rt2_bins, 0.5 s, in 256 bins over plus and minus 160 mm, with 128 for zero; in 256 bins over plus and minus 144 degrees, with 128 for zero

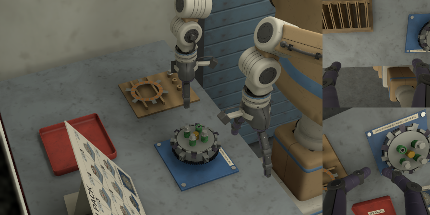R 356 -163 157, -1 -1 -100, 37 93 -1, 19, tips 0 -18 146, 0 18 147. L 347 171 249, 0 0 -100, 0 -100 0, 126, tips 0 75 146, 0 -74 147. Base. Camera 862 920 1128, -28 -71 -64, -92 39 -3

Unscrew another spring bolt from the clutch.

0 148 205 119 128 128 97 216 128 128 128 128 128 128 128 129 128 128 128 128 0 128 128 128 128 128 128 128 128 128
